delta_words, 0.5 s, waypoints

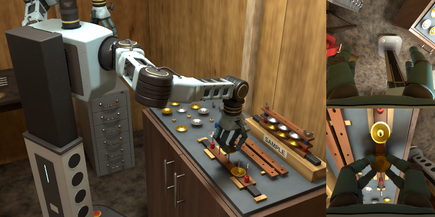R 211 720 1039, 0 100 0, -91 0 -40, 21, tips 19 -18 130, 19 19 130, -19 18 131, -19 -17 131. L -287 498 1615, 0 100 0, 81 0 -59, 112, tips 19 66 131, 19 -66 131, -19 -66 131, -19 66 131. Base. Camera 831, -1 48 88, 100 2 0

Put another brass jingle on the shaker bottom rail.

R down 35 tipaway 0 close 14t500505499i500489496m500487495r500514494 L right 0 tipaway 0 B500500500
